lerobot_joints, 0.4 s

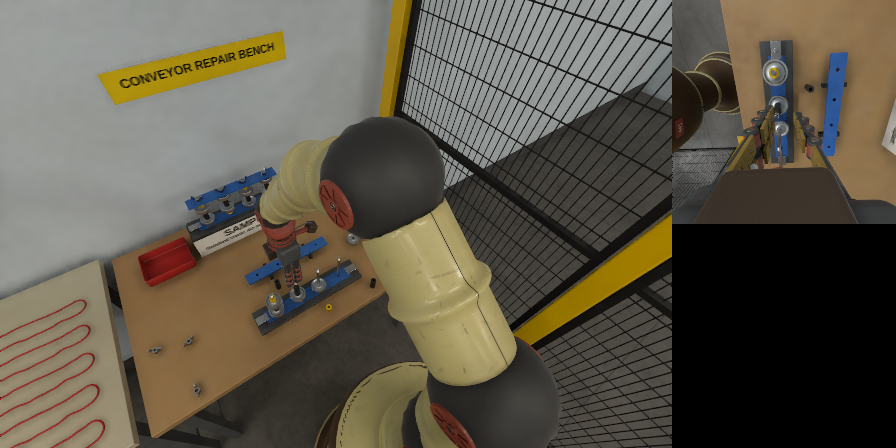R joints -19 7 35 101 0 38 -87, 496 162 165, 0 0 -100, 96 27 0, 32. Torso joints 273. Base. Camera 45 169 938, 59 -19 -78, -30 -95 0
{"j1.pos": -19.1, "j2.pos": 6.7, "j3.pos": 34.9, "j4.pos": 100.8, "j5.pos": 0.2, "j6.pos": 37.5, "j7.pos": -86.5, "grip.pos": 24, "t1.pos": 272.6, "forward.pos": 0.0, "left.pos": 0.0, "turn_left.pos": 0.0}

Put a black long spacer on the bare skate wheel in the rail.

{"j1.pos": -21.2, "j2.pos": 16.7, "j3.pos": 33.5, "j4.pos": 90.9, "j5.pos": 0.2, "j6.pos": 39.0, "j7.pos": -84.9, "grip.pos": 24, "t1.pos": 272.4, "forward.pos": 0.1, "left.pos": 0.0, "turn_left.pos": 0.0}
